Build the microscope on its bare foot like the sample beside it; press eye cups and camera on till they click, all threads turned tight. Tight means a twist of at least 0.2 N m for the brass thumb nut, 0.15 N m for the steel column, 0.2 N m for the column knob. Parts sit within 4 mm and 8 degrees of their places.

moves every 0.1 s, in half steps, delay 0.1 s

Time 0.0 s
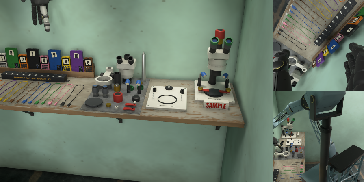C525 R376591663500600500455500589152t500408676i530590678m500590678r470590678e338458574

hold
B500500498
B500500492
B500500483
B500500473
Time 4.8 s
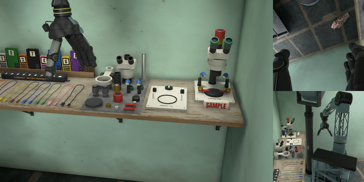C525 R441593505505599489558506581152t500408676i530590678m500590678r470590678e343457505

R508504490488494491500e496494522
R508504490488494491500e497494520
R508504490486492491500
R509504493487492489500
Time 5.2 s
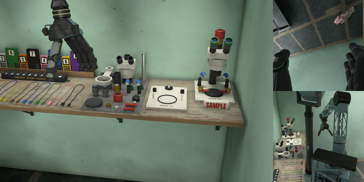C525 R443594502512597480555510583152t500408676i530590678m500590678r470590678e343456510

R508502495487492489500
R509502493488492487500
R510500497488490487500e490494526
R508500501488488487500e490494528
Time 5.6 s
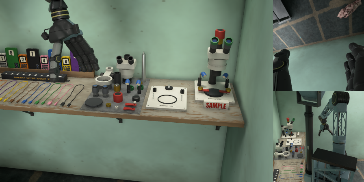C525 R445595500520595474551513585152t500408676i530590678m500590678r470590678e342456512

R511496504488486487500e490494528
R511498506490484488500e489494524
R509498510492484486500e489494524
R507498515492484486500e487494525
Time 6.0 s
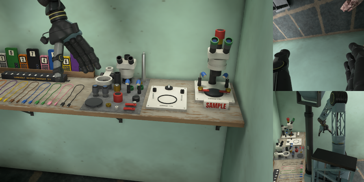C525 R447595501530590469544516588152t500408676i530590678m500590678r470590678e340455517

R506496519494482487500e487494525
R504496523494482487500e485494524
R501498526496480488500e485494522
R499500532497480490500e485494522
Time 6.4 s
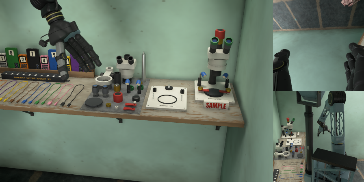C525 R449594505543585469534516593152t500408676i530590678m500590678r470590678e337453523

R496500535499478491500e484494522
R492502540501478492500e482494519
R487504542502478494500e480494518
R483506545503476497500e481494517
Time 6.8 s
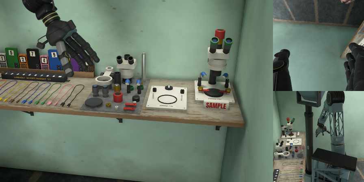C525 R448594512552582476520515597152t500408676i530590678m500590678r470590678e333452527

R480508544505476498500e481496517
R475512544507476498500e484496515
R474514542506478500500e486496516
R474516537508480503500e493498514
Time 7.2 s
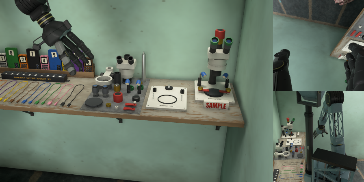C525 R444596522556582488504511599152t500408676i530590678m500590678r470590678e330451530

R477520528509482505500e498500516
R482520515511484506500e506502517
R491522501510486508500e517506519
R501520485510492508500e524510522
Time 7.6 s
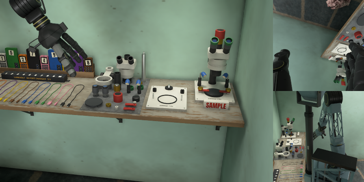C525 R440600527555584500492505600152t500408676i530590678m500590678r470590678e331451534

R509518469507496509500e532514524
R515512459506498507500e535514528
R518508451504500506500e536514528
R517504449502502505500e536516530
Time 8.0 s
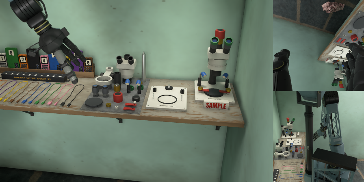C525 R442603521550586506488500599152t500408676i530590678m500590678r470590678e337454539

R515500448502502507500e533518531
R512498449502500507500e531518533
R509496448499500508500e530520534
R503492450499502508500e527518536
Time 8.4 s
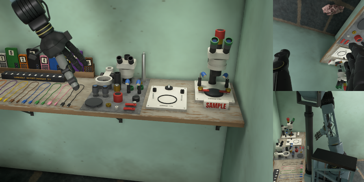C525 R444603512546588507489498599152t500408676i530590678m500590678r470590678e342457543

R497492456499502508500e526518539
R493492461498500510500e525522543
R489492466498500512500e524524545
R482490472499500515500e523526549
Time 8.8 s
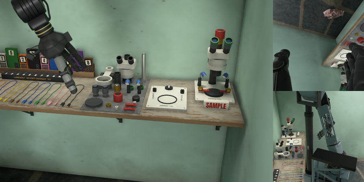C525 R444601502540591507489497599152t500408676i530590678m500590678r470590678e349462553

R478490479499500515500e524526551
R474490484499500515500e521528554
R472488490499500515500e518530556
R470484493500500517500e516532555
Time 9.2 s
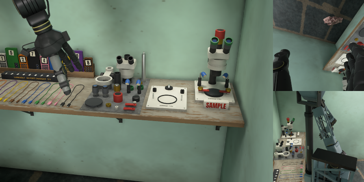C525 R440599498532594506489497599152t500408676i530590678m500590678r470590678e352465560

R472482496498500516500e514532554
R471480498498500516500e512530554
R470478500499502515500e509530552
R471476502499502515500e507530550
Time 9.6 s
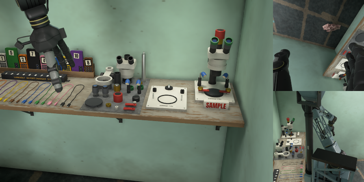C525 R433595497521598506490496599152t500408676i530590678m500590678r470590678e355473574

R473474503497502514500e504528546
R475472504498502512500e502526546
R475470506498504512500e501526543
R476470506498502510500e500526540
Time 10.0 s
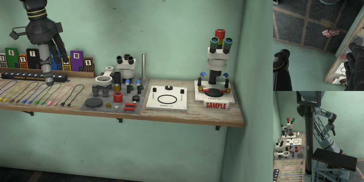C525 R427589498513599504492497600152t500408676i530590678m500590678r470590678e355478583

R478472507497502509500e500522536
R478474507497502509500e498522533
R480474508497504509500e497520531
R482474508499502508500e499520527
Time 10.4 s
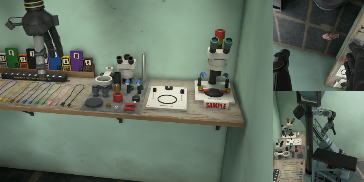C525 R423584500507600502494498600152t500408676i530590678m500590678r470590678e354481588

R484476509500502506500e497516525
R485480507498502506500e496514522
R486482508498502506500e497514520
R489484507499502504500e498512516
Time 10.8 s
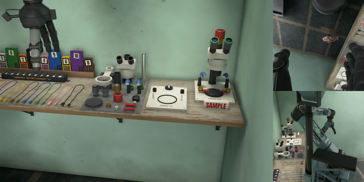C525 R419579501503600501496499600152t500408676i530590678m500590678r470590678e353484593

R492486504499502504500e498510512
R492490504e499506508
R494492504e500504506
hold
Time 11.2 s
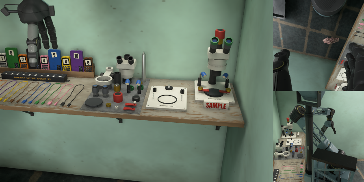C525 R417576503500600500497500600152t500408676i530590678m500590678r470590678e353486597

hold
hold
hold
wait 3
B501500499
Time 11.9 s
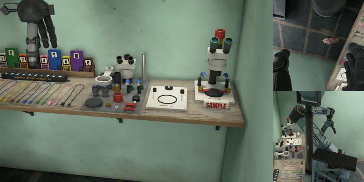C525 R417576503500600500497500600152t500408676i530590678m500590678r470590678e353486597

B506500500
B513500500
R501500498 B521500500
B528500500
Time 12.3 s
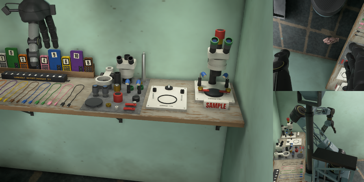C525 R420576501500600500497500600152t500408676i530590678m500590678r470590678e355486595

B535500501
B542500501
B549500501
B555500501
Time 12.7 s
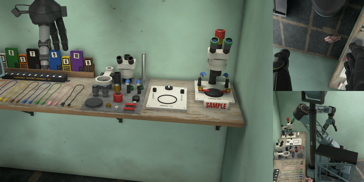C525 R431576492500600500497500600152t500408676i530590678m500590678r470590678e365486588

B560500501
B565500501
B569500501
B573500501
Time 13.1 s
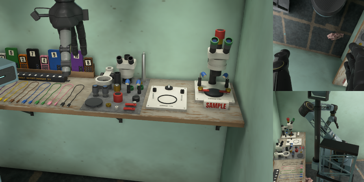C525 R454576476500600500496500600152t500408676i530590678m500590678r470590678e389486570

B575500501
B577500501
B579500502
B580500502
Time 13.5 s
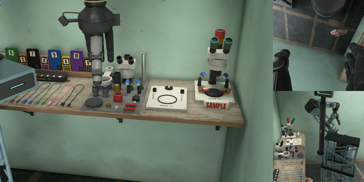C525 R476576461500600500496500600152t500408676i530590678m500590678r470590678e408486557

B579500502
B577500501
B575500501
B573500501
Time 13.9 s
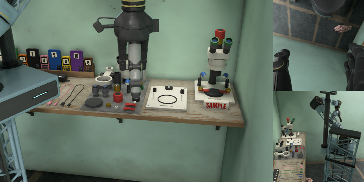C525 R505576441500600500496500600152t500408676i530590678m500590678r470590678e439486534

B570500501
B566500501
B561500501
B556500501
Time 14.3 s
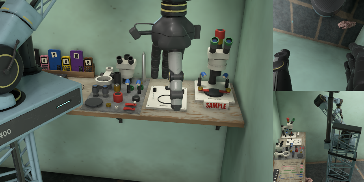C525 R526576425500600500495500600152t500408676i530590678m500590678r470590678e461486518

B550500501
B544500501
B537500501
B530500500
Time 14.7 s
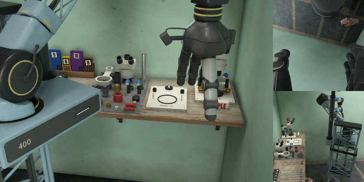C525 R541576415500600500495500600152t500408676i530590678m500590678r470590678e475486508

B522500500
B515500500
hold
B502500502
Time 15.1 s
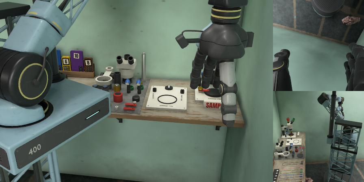C525 R547576411500600500495500600152t500408676i530590678m500590678r470590678e480486504

B501500508
B502500516
B502500524
B502500530
